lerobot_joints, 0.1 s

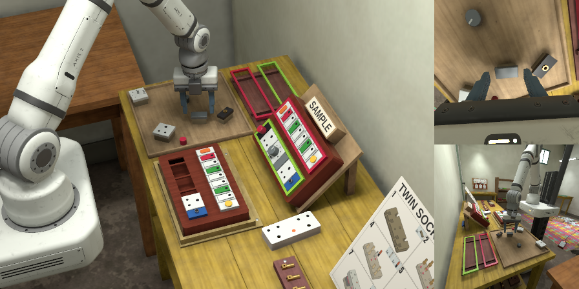R joints -37 44 103 1 32 -36, 488 323 52, 0 0 -100, 95 -31 -1, 59. Torso joints 537. Base. Camera 177 -1162 1225, 18 74 -65, 96 -28 -6
{"j1.pos": -36.9, "j2.pos": 44.2, "j3.pos": 103.4, "j4.pos": 0.7, "j5.pos": 32.4, "j6.pos": -35.6, "grip.pos": 54, "t1.pos": 536.7, "forward.pos": 0.0, "left.pos": 0.0, "turn_left.pos": 0.0}

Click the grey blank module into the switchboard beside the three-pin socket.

{"j1.pos": -36.9, "j2.pos": 45.4, "j3.pos": 103.3, "j4.pos": 0.7, "j5.pos": 31.4, "j6.pos": -35.9, "grip.pos": 54, "t1.pos": 536.8, "forward.pos": 0.1, "left.pos": 0.0, "turn_left.pos": 0.0}
